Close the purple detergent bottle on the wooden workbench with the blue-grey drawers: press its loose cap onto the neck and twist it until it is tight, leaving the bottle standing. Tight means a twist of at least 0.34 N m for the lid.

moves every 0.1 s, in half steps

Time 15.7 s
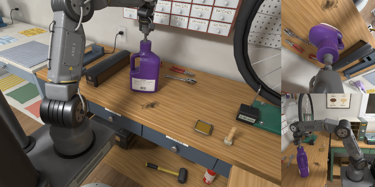C537 R508582464501600501410501457000e448528400

hold
R501512502498502501530
R500520500496504502500
R502518499
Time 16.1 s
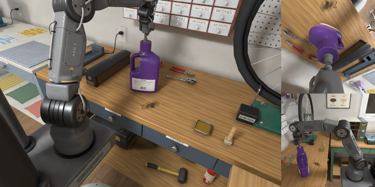C537 R508582464500600500410500457000e448528400

R503510501
R501502502
R500492500
R500476500
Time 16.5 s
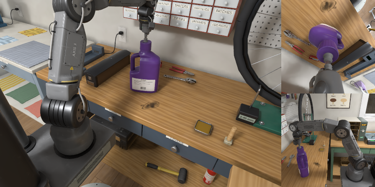C537 R508581464500600499409500458040e448529400

R500460500
R499440498
R495428491
R482428476
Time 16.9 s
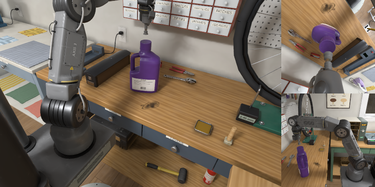C537 R508568463500600499409500458040e449528399

R469434460
R464452454501500502500
R466470455
R473484462
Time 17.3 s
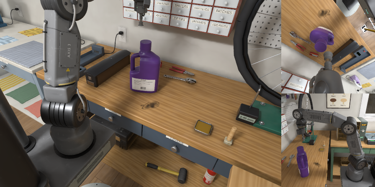C537 R501557453499600500409499458040e445523388

R479490475
R489496488
hold
hold
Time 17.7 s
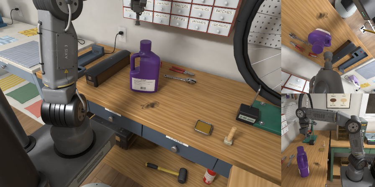C537 R498556450499600499409499458040e444522383

hold
hold
hold
hold
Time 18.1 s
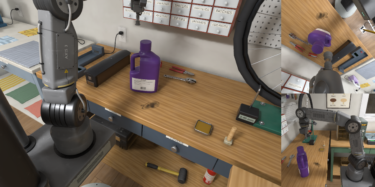C537 R498556450499600499409499458040e444522384

hold
hold
hold
hold
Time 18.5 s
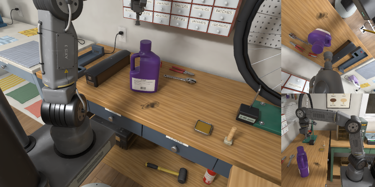C537 R498556450499600499409499458040e444522384

done
